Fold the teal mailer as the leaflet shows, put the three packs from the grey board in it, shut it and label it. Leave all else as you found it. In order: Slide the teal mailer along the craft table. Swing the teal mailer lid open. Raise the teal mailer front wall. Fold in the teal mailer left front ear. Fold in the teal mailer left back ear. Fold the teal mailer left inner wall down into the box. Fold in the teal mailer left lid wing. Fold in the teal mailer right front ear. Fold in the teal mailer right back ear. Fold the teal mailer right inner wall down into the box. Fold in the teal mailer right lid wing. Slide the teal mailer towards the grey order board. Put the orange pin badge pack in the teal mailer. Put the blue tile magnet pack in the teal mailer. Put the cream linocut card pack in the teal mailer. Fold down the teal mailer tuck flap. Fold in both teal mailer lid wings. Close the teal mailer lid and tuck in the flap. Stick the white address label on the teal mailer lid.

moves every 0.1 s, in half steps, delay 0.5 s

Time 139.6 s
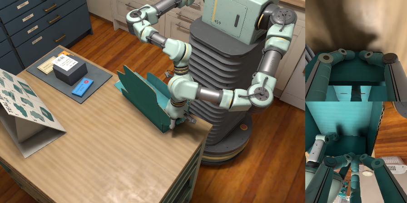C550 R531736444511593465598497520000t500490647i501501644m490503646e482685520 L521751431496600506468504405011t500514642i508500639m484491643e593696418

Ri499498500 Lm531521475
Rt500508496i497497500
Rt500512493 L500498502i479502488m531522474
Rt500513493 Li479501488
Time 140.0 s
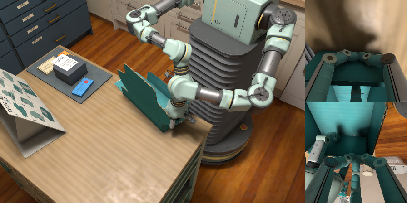C550 R531736444510593465598497520000t500492646i504504642m492505645e482684520 L521751431496600506468504405009t500511641i507501639m484490643e593696418

Rt500507496i496497499
Rt500505498i497497499 Li479500488m531523472
Rt500504498
Rt500504498 L502494502
L502490502i479498489m531523471
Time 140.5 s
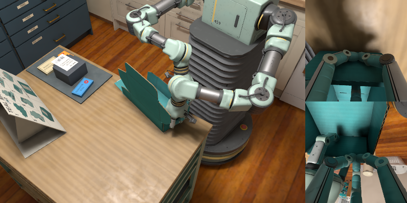C550 R531736444510593465598497520000t500494645i505504643m492505645e482684520 L521750431496600506468504405008t500510642i506501639m484491644e593696418

L502486502500502502500
L502486502m532524470
L502486502502502502500i479497490
Ri495496498 L502488500
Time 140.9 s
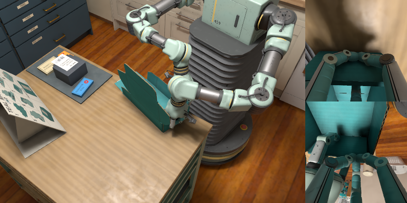C550 R531736444510593465598497520000t500493646i505503643m492505645e482684520 L521751431496600506468504405007t500510642i506502639m484491644e593696418

Ri492493497 L502488500i479496490m532525469
Ri491492496 L502488500
R496512503i491491496 Li479495490m533525467
Ri490490495 L500488502i478508481m532517475
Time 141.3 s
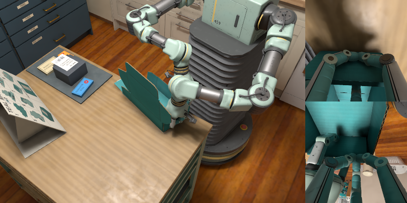C550 R531736444511593465598497520000t500493646i505504644m492505645e482684520 L521750431495600506467504406007t500510642i506502640m484491644e593695417

Ri489490494
hold
hold
hold
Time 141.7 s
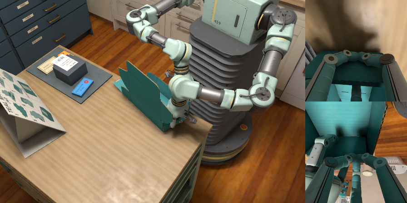C550 R531736444511593465598496520000t500492646i504503644m492505646e482684520 L521749431495600506467504406007t500511642i506502640m484492644e594695417

L502498502500500500500
R496512501 L500502502498500498500
L500506502495500497500
L501508504
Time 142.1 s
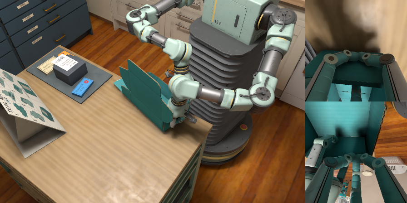C550 R531736444511593465598496520000t500491647i503502644m491505646e482684520 L521749431495600506467504406008t500511642i506502640m484491644e594695417

R498512502i500500499 L501508504495500497500
Ri500500498 L501510504495502497500
R501512504
R501512506
hold
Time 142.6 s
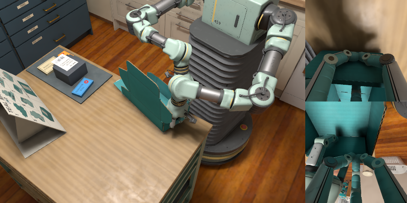C550 R531736444510593465598497520000t500491647i502501644m491504646e482684520 L521750430496600505467503406008t500511642i506502639m484491644e593695418

R501514506 L500498502500500500500
hold
hold
L502498502
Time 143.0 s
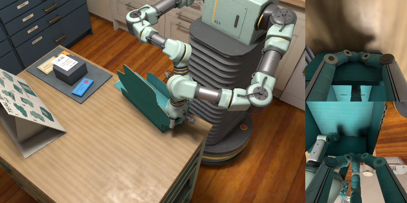C550 R530736443510593465598497520000t500491647i505502644m492504645e482684520 L521751431497600503467502406007t500511642i506502639m484491644e592695418

L502498502498502498500
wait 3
L502498502500500500500i478507482m531518476
R501520508
R501524508
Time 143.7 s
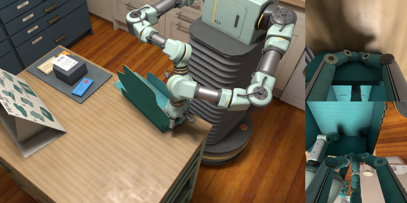C550 R531736443510593464598497520000t500492647i505502643m492503645e482684520 L521751431497600503467502406007t500511642i506502639m484491644e592695418

R501526508
R501528506
hold
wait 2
R501518506
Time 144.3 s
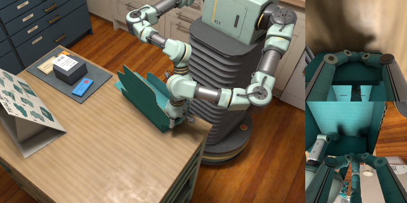C550 R531736444510593464598497520000t500492647i505502643m492503645e482685520 L521751431497600503467502406007t500511642i506502639m484491644e592695418

R499510506
R499504508
R499502508i498499500
hold
R501502508
hold
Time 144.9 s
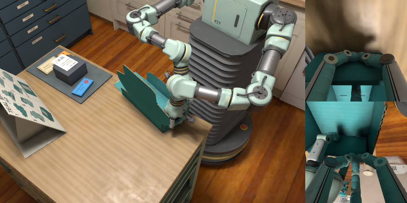C550 R531736444510593464598497520000t500492646i504502643m491503645e482685520 L521751431497600503467502406007t500511642i506502639m484491644e591695418

Rm513497493
hold
Rm513497493
L500498500500500502500
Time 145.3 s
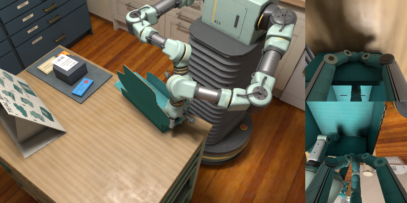C550 R530736444510593465598497520000t500492646i504503644m492504646e482684520 L521751431498600503467502406007t500511642i506502639m484491644e592695418

R499502506m513497493 L500496500507502505500
L502496500512502511500
R499504506 L502496498516502514500m530519476
R501506504m513497493 L502496498516500516500m531518476
L502494498516500516500
L500494498518500516500
Rm513497493 L500494498518502516500m531518475
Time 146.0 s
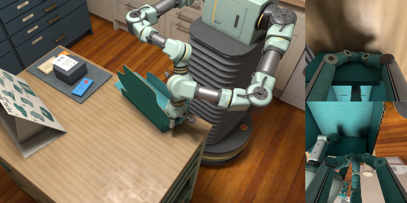C550 R530736444510593465598497520000t500492646i505503644m492504645e482684520 L521751431496600505467503406007t500510642i506502639m484491644e593695418

L500494498516502516500
hold
L500494498507500507500i478508483m532519474
hold
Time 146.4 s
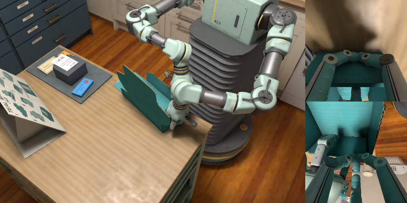C550 R530736444510593465598497520000t500492646i505503644m493504645e482684520 L521751430489598513466509406007t500510642i506502639m484491645e598699417

R499508506
hold
R499506506
hold
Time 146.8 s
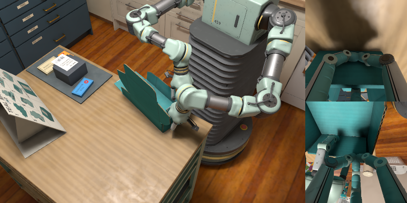C550 R531736444510593465598497520000t500492646i505503644m493504645e482684520 L521751430482596521465514407007t500510642i506501639m484490645e601702416

hold
R499512504
R499522506
R499528506
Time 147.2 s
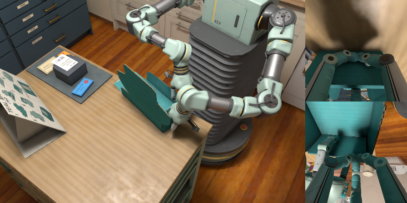C550 R530736444510593465598497520000t500492646i505503644m493504645e482684520 L521751430482596522465515407007t500510642i506501639m484490646e601702416

R499532506i497498498 L498492502
R499534506i495496497
R499534506i493495497
Ri491494496
Ri490493496
Ri491492496m515498494
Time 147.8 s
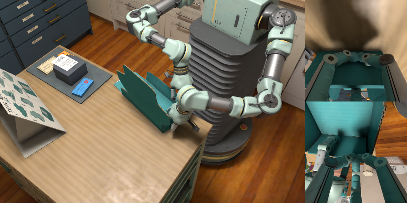C550 R530736444510593464598497520000t500492646i504503643m492504644e482685520 L521751430482596522465514407007t500510642i506502639m484490646e601702416

Ri491492496
hold
hold
L500492500495502497500t500484489i480506485m530518476
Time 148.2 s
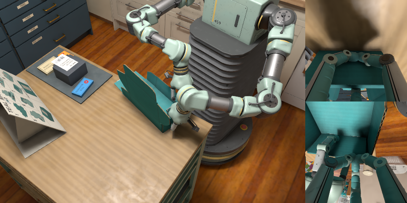C550 R531736444511592463598497520000t500492646i503502643m491504644e481685521 L521751430482596522465514407007t500510642i506502639m484490645e601702417

R497534505 L498492502489502491500t500489494i486503492m523514484
R497532505 L496494503482500486500t500493496i491500496m518511488
L497496505480500485500t500496498i494498498m515509491
R499530504 L497498505479500483500t500498499i496497499m512508493
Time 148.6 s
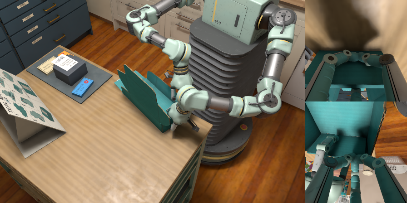C550 R531736444511592463598497521000t500491647i502502643m490503644e481685521 L521751430482596522465515407007t500510642i506502639m484490645e601702417

R498530502 L497500505479500483500t500499500i499496501m509506495
L499500504479500483500t500501500i500495502m507505496
L499502504481500482500t500501500i501495502m506504496
L498502502486500488500t500501500i502494502m504503497
